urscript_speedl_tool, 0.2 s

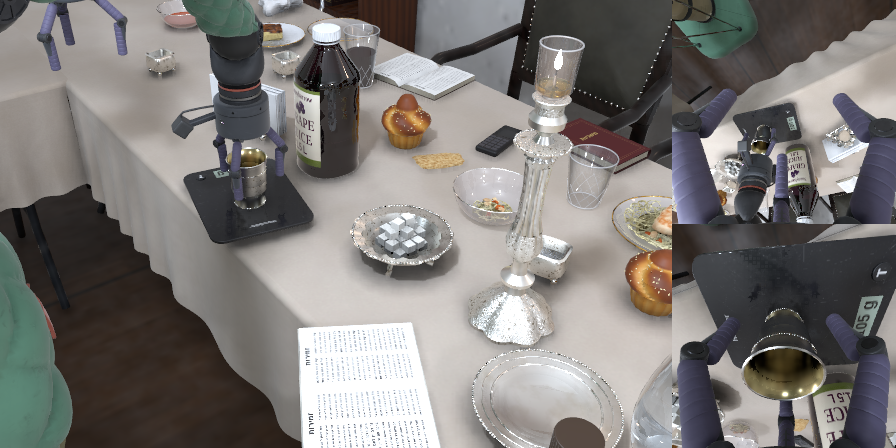R -143 587 962, 0 100 0, -78 0 63, 94. L -379 393 1000, 0 100 0, -59 0 81, 102. Camera 646, 0 57 82, 100 0 0

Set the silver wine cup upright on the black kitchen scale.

speedl(in_tool([-0.001, 0.000, -0.016, 0.00, 0.00, 0.00]), a=5) # right
rq_move(20) # right
speedl(in_tool([0.000, 0.000, 0.000, 0.00, 0.00, 0.00]), a=5) # left
rq_move(0) # left
